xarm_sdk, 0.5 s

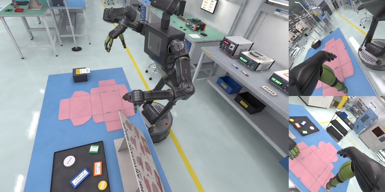R 426 27 411, 0 0 -100, 100 0 0, 96, tips 15 -12 123, 21 106 124, 4 106 125, -13 107 122, -28 104 102. L 446 276 125, -5 -7 -100, 13 99 -8, 96, tips 15 12 123, 21 -106 124, 4 -106 125, -13 -107 122, -28 -104 102. Base. Camera 809 883 855, -44 -59 -67, -84 54 8
right.set_servo_cartesian([425.8, 27.4, 411.0, -179.9, 0.1, 90.0])
right.set_gripper_position(850)
right.move_thumb(15.0, -12.0, 123.1)
right.move_index(21.1, 105.6, 124.2)
right.move_middle(4.0, 106.3, 125.3)
right.move_ring(-12.5, 106.7, 121.6)
right.move_little(-28.1, 104.4, 102.2)
left.set_servo_cartesian([446.1, 276.3, 124.8, -175.5, -2.5, 172.1])
left.set_gripper_position(850)
left.move_thumb(15.1, 12.0, 123.1)
left.move_index(21.1, -105.7, 124.2)
left.move_middle(4.0, -106.2, 125.3)
left.move_ring(-12.6, -106.9, 121.5)
left.move_little(-28.2, -104.4, 102.2)
base.move(0.0, 0.0, 0.0)

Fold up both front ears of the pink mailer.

right.set_servo_cartesian([425.6, 27.6, 411.4, -179.9, 0.0, 90.0])
left.set_servo_cartesian([452.7, 269.9, 106.5, -175.3, 0.4, 166.2])
base.move(0.1, -0.2, 0.0)
